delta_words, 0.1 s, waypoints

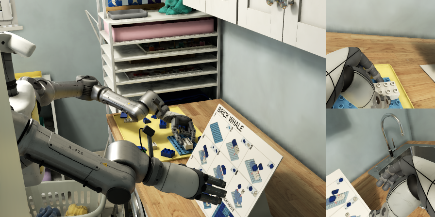R 90 552 902, 53 57 63, 76 0 -65, 49, tips 13 18 134, 25 83 135, 7 84 136, -11 84 131. L 69 755 1563, 20 71 -68, -96 0 -28, 15, tips 15 -28 134, 17 -70 135, 7 -49 68, -11 -47 60. Base. Camera 796, -1 36 93, 100 4 0

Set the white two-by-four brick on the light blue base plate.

R down 1 away 1 close 1t500500500i500500500m500500499r500501500 L right 1 down 7 away 7 ccw 2 close 14t501483495i502516495m500501501r500500500 B500499500
